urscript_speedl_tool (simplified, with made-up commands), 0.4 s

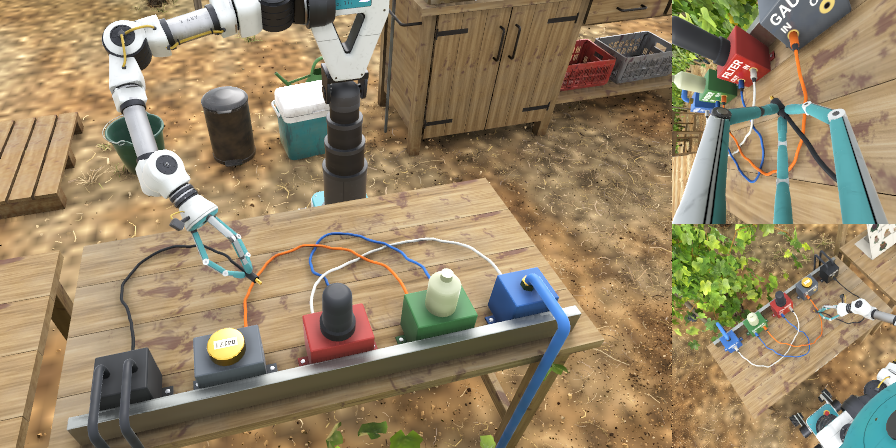R -220 861 741, 61 63 -48, -49 78 39, 11, tips 0 -16 199, 9 3 198, -10 3 198. Base. Camera 1705, -1 69 72, 100 1 0

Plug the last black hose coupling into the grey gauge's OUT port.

speedl(in_tool([0.133, 0.013, 0.035, 0.04, 0.53, 0.43]), a=5)
rq_move(255)
set_thumb([0.000, -0.003, -0.001])
set_index([0.000, 0.000, 0.000])
set_middle([0.000, 0.000, 0.000])
set_base([0.000, 0.000, 0.000])
